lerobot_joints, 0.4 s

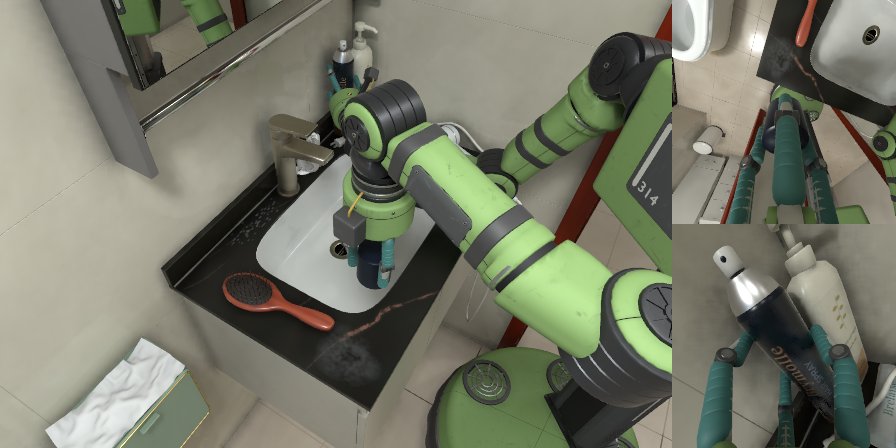R joints 17 14 29 78 99 60 79, 413 -675 151, -2 -100 0, -100 2 0, 70. L joints 98 1 -80 66 -86 102 -108, 503 -48 277, -1 0 -100, 10 -100 0, 45. Torso joints 763. Camera 629 317 791, -13 -65 -75, -98 22 -1
{"right_j1.pos": 17.0, "right_j2.pos": 14.2, "right_j3.pos": 28.8, "right_j4.pos": 77.9, "right_j5.pos": 99.1, "right_j6.pos": 60.3, "right_j7.pos": 78.8, "right_grip.pos": 68, "left_j1.pos": 97.8, "left_j2.pos": 0.7, "left_j3.pos": -80.5, "left_j4.pos": 65.8, "left_j5.pos": -86.4, "left_j6.pos": 102.1, "left_j7.pos": -108.2, "left_grip.pos": 44, "t1.pos": 762.6}

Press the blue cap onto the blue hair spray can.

{"right_j1.pos": 17.2, "right_j2.pos": 12.1, "right_j3.pos": 29.1, "right_j4.pos": 85.9, "right_j5.pos": 100.9, "right_j6.pos": 61.5, "right_j7.pos": 70.9, "right_grip.pos": 59, "left_j1.pos": 97.8, "left_j2.pos": 1.0, "left_j3.pos": -80.4, "left_j4.pos": 66.3, "left_j5.pos": -86.3, "left_j6.pos": 102.1, "left_j7.pos": -108.1, "left_grip.pos": 36, "t1.pos": 762.8}
